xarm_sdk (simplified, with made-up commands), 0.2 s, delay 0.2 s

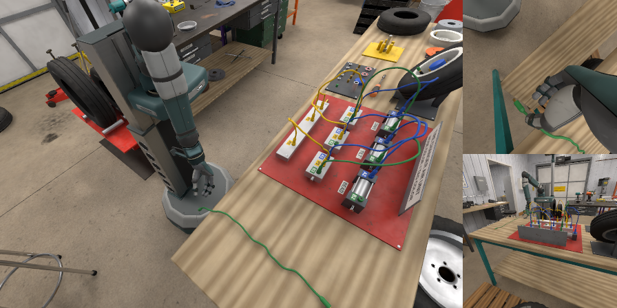R 352 -215 849, 24 -77 -60, 32 64 -70, 27, tips 15 26 124, 24 68 125, 6 68 126. Base. Camera 714 -446 1570, -39 49 -78, 84 53 -8
arm.set_servo_cartesian([352.3, -215.2, 848.9, -130.6, 23.4, 178.5])
arm.set_gripper_position(243)
arm.move_thumb(14.8, 25.7, 124.2)
arm.move_index(23.7, 68.0, 125.4)
arm.move_middle(6.5, 68.3, 125.5)
base.move(0.0, 0.0, 0.0)

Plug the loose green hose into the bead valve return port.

arm.set_servo_cartesian([354.6, -217.9, 841.3, -131.3, 27.3, 173.7])
arm.move_thumb(14.8, 25.8, 124.3)
arm.move_index(23.8, 68.5, 125.3)
arm.move_middle(6.6, 68.1, 125.5)
base.move(0.1, 0.0, 0.0)
